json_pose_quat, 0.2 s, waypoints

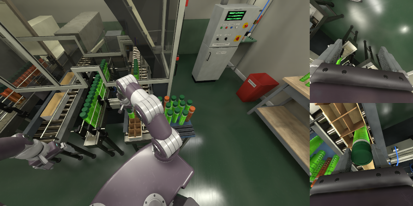R 523 -259 272, 6 -9 -99, 80 59 -1, 51. L 412 214 441, 0 0 -100, 0 100 0, 94. Base. Head -45 52. Camera -3 -53 1039, 43 -44 -79, -71 -71 0
{"right": {"position": [0.523, -0.259, 0.272], "rotation": [0.049, 0.450, 0.891, -0.028], "gripper": 0.051}, "left": {"position": [0.412, 0.214, 0.441], "rotation": [0.001, 0.000, -1.000, 0.000], "gripper": 0.094}, "base": [0.000, 0.000, 0.000], "head": [-0.785, 0.907]}

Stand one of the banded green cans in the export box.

{"right": {"position": [0.524, -0.260, 0.272], "gripper": 0.066}, "base": [0.000, 0.000, 0.001]}
